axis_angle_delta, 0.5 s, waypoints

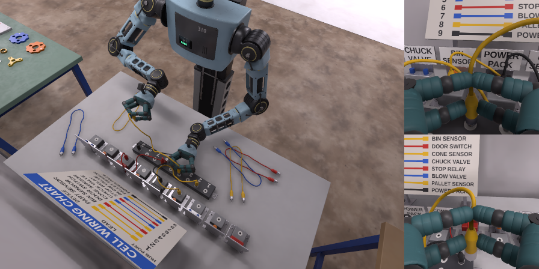R 486 -65 211, 98 8 -18, 9 -100 0, 0, tips 19 -5 107, 19 7 109, -19 12 108, -19 -13 107. L 531 191 85, 99 15 0, 15 -99 0, 0, tips 19 5 106, 19 -5 107, -19 -12 107, -19 12 108. Base. Camera 807 419 930, -49 -24 -84, -52 85 6

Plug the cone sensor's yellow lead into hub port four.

right position: 0.0 0.0 0.0; gripper: 0.1; thumb: 0.0 0.8 -0.6; index: 0.0 -1.4 -1.3; middle: 0.0 -1.5 -1.2; ring: 0.0 1.4 -1.0
left position: 0.3 0.2 0.0; rotation: -0.77 0.64 -0.01 0.3; thumb: 0.0 -0.8 -0.6; index: 0.0 1.2 -1.2; middle: 0.0 1.5 -1.2; ring: 0.0 -1.5 -1.2
base: 0.0 0.0 0.0
